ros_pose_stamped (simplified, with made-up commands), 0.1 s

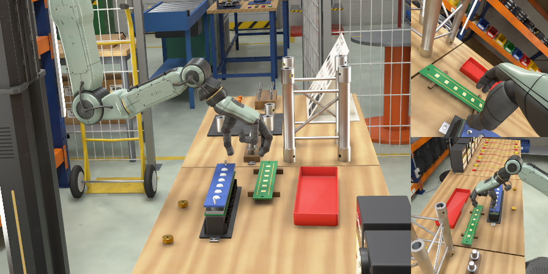R 555 -80 122, 1 0 -100, 100 -7 1, 69, tips 19 12 148, 31 100 150, 8 100 150, -13 48 79. Camera 617 -1909 736, -9 95 -30, 100 8 -6
pose: {position: {x: 0.5545, y: -0.0801, z: 0.1218}, orientation: {x: 0.732, y: 0.681, z: 0.003, w: 0.004}}
gripper: {position: 0.0686}
thumb: {thumb_x: 0.0194, thumb_y: 0.0124, thumb_z: 0.1484}
index: {index_x: 0.0312, index_y: 0.0999, index_z: 0.1497}
middle: {middle_x: 0.0082, middle_y: 0.1003, middle_z: 0.1496}
ring: {ring_x: -0.0134, ring_y: 0.0482, ring_z: 0.0793}

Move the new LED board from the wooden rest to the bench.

pose: {position: {x: 0.5936, y: -0.0544, z: 0.1137}, orientation: {x: 0.735, y: 0.679, z: 0.007, w: 0.007}}
gripper: {position: 0.0691}
thumb: {thumb_x: 0.0195, thumb_y: 0.0121, thumb_z: 0.1484}
index: {index_x: 0.0311, index_y: 0.1001, index_z: 0.1497}
middle: {middle_x: 0.0082, middle_y: 0.1013, middle_z: 0.1496}
ring: {ring_x: -0.0134, ring_y: 0.0482, ring_z: 0.0794}
